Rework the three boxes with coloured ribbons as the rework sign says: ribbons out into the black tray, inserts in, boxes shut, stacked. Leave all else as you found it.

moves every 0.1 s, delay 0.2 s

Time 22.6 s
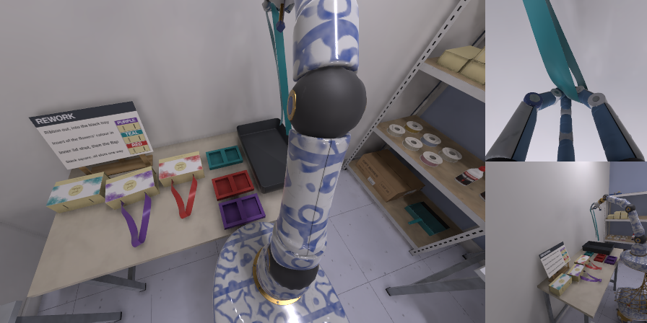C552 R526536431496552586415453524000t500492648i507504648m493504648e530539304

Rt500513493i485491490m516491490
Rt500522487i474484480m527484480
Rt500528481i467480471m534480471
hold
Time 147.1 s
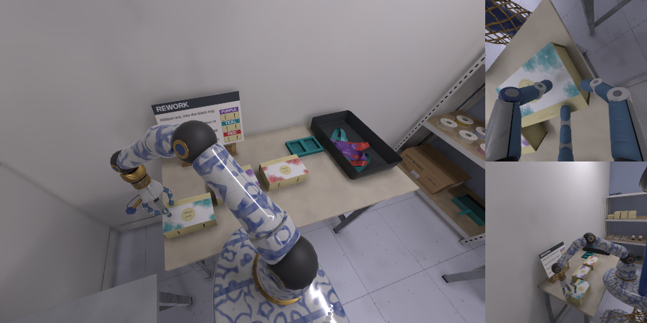C552 R426675328528594479437534569049t500467646i529517647m472514645e476575321

Rm498506503
Ri492496499m498507503
Ri494497502
Ri487493495
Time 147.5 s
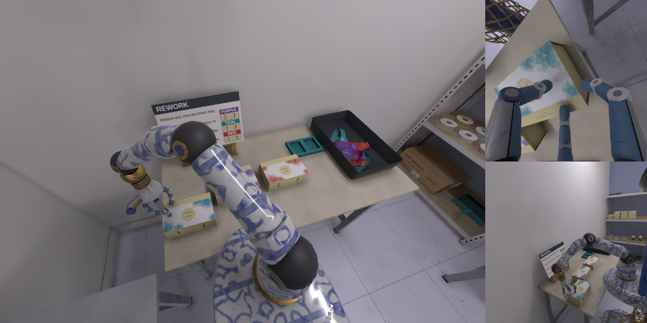C552 R426675328528594480437534570049t500467646i529517647m472512644e476575321

Ri487492495
Ri487492494
Ri487493494
R502505498i487493493
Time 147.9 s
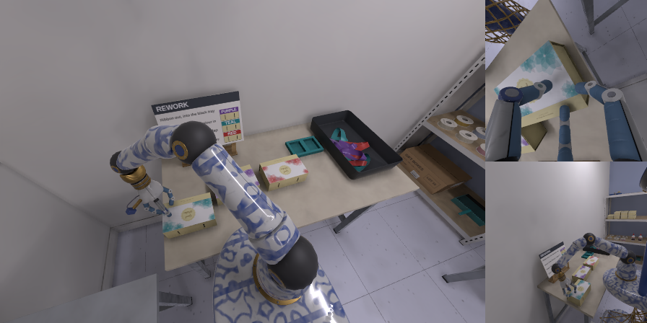C552 R426675328528594480437534570042t500467646i520511645m472513644e476575321

Ri488494494
hold
hold
R503503501492501504500e510505515
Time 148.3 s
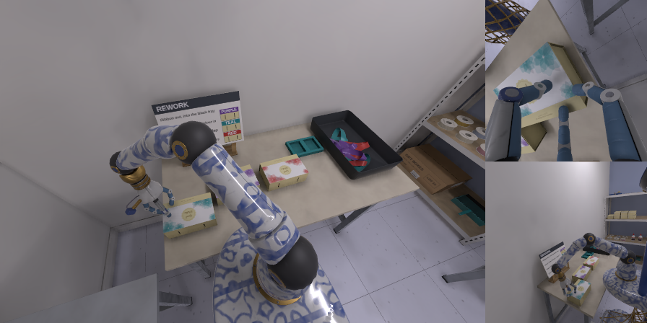C552 R426675328527594480437534570041t500467646i517510644m470512645e476575321

R504502502486501508500
R505501504483501509500
R504501504482501509500
R504500504482501510500
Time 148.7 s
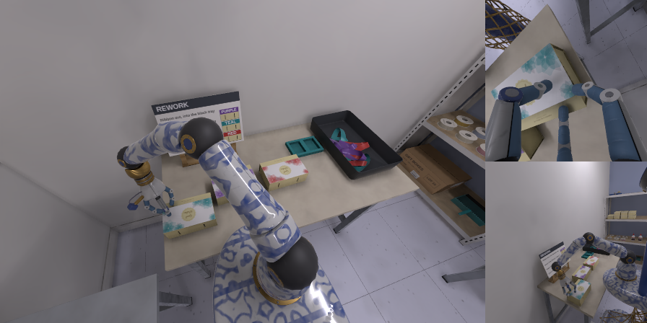C552 R426674328521593469435537566041t500467646i518509644m470512645e479575325

R504499504483501510500
R504495501488502507500
R504492498493504504500
R504492493497511501500m497505502
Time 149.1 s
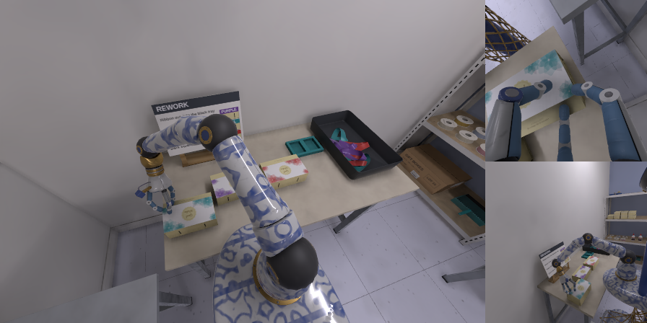C552 R427673329509585448431543558038t500467646i517508644m473512645e487580334

R503494489499518499500i494497496m499502500
R501493488503514495500i495497496m500501500
R499491489506505491500
R498493493505500493500
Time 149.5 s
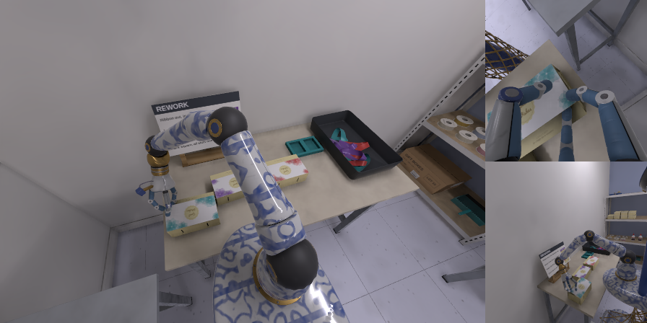C552 R428670325499584445442544569034t500467646i506504638m471519647e493576335

R499497498502499497500i499499500
hold
hold
hold
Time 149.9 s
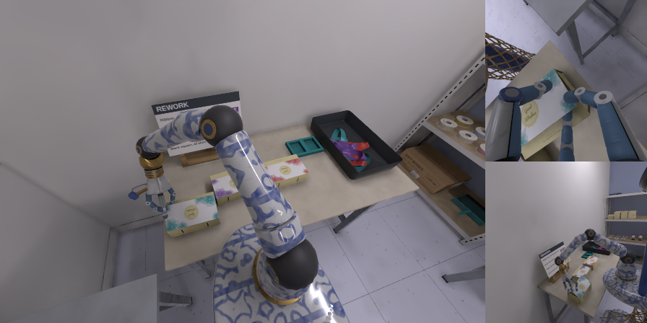C552 R428668323505587450446544572032t500467646i503502636m471520647e490572331

hold
hold
R500501499
hold
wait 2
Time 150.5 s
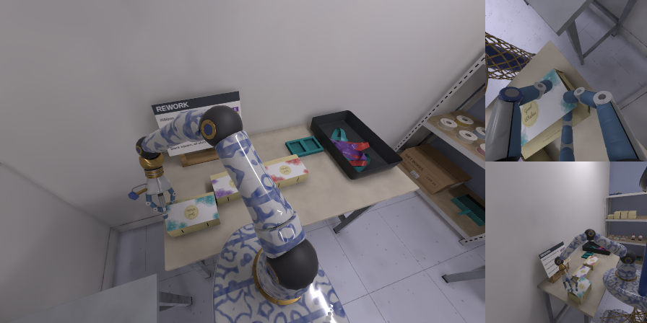C552 R428668323505586450446544572032t500467646i503502637m471520647e490572331

R504490494501501498500i525514510m501497499
R507480487503502494500
R510475478507503490500
R511477472509503487500
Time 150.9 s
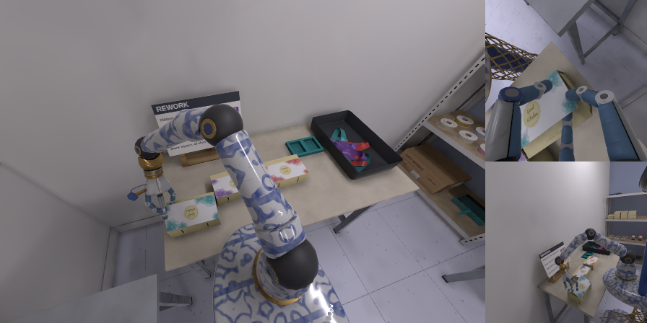C552 R429665321506587451448545573039t500467646i513508642m471519647e491570330

R514481467506502490500m500499500
R516486464
R517494463500500499500e511482486
R515501464
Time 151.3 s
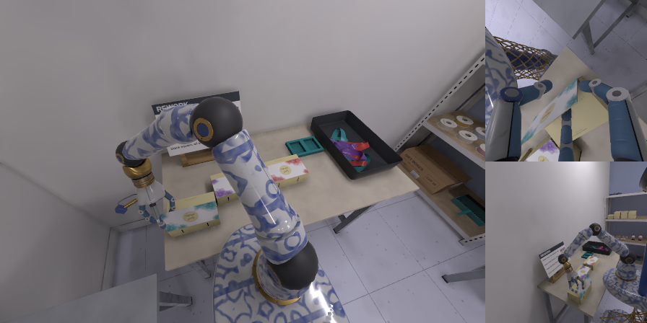C552 R434656309517590459457544579050t500467647i528516646m471517646e491559319

R510505470
R507506478
R504504488
hold
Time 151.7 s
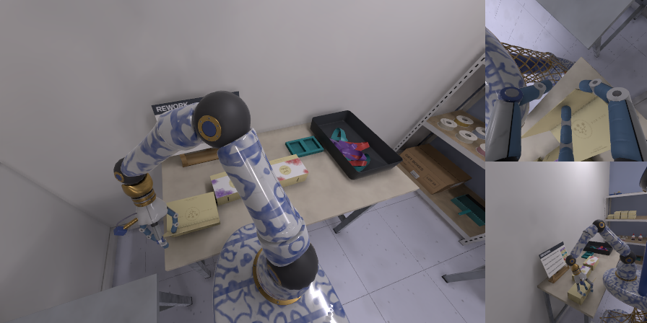C552 R439657295517590459457544579050t500467647i528516646m471517646e494553313

hold
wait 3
R499500501
hold
hold
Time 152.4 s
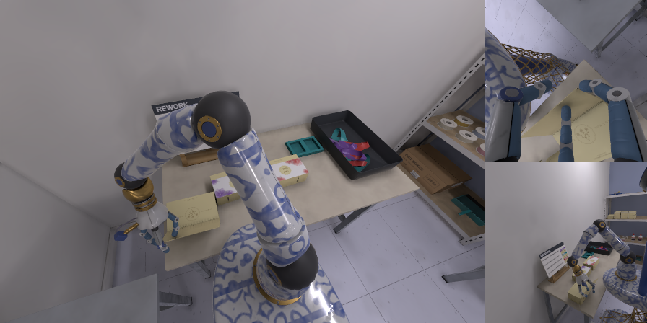C552 R440658293517590459457544579050t500467647i528516646m471517646e494552312

hold
R497488508t500494500i506503500m495503500
R493478517501499499500t500489500i511506500m490505500
R489478524503491496500t500486500i513508500m488507500
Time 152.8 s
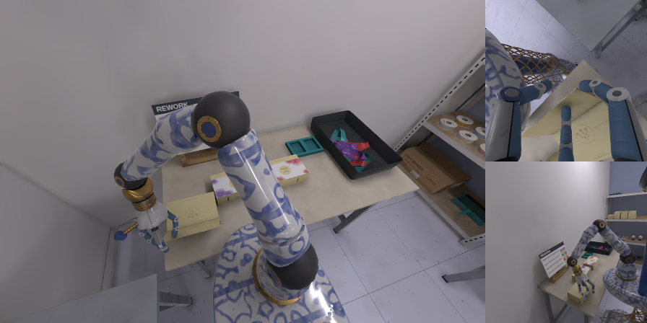C552 R440657294517590459457544579050t500467647i528516646m471517646e494552312

R486485528507483493500
R486499526510476490500i505503500
R488511520512471488500
R489517518514470487500
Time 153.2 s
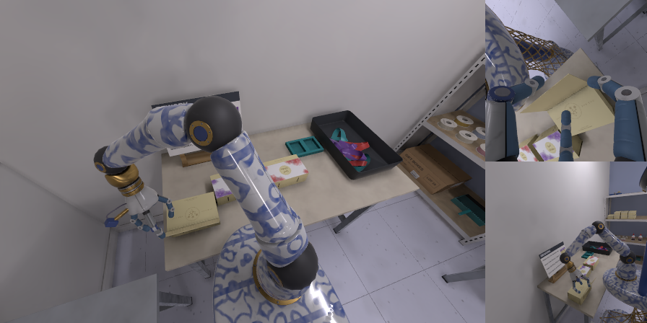C552 R435649305529590469448542574077t500453647i540523647m460523646e490554312

R489517518515470487500
R490517517515471487500
R491517516515473488500
R493513512513479491500
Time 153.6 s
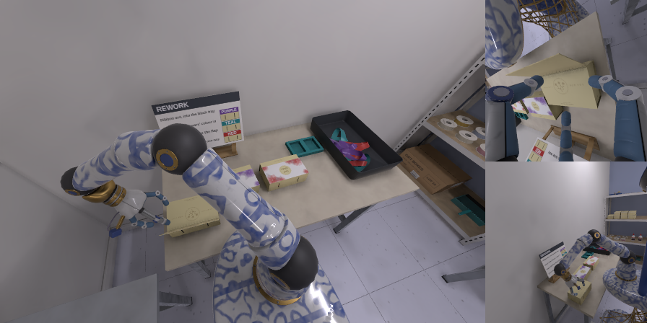C552 R431656314553585504428542555079t500452647i541524647m459524646e473566308

R496509508509485494500
R498505504505492497500
R499502501502497499500
hold
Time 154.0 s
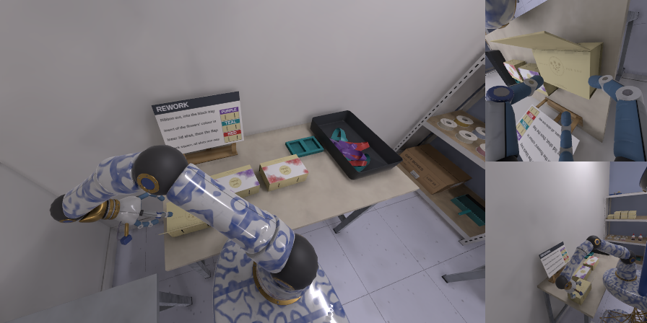C552 R429660320558575531420544541079t500452647i541524647m459524646e464573302

hold
hold
R502512502
R504525504e496512507
R506531505e496514509
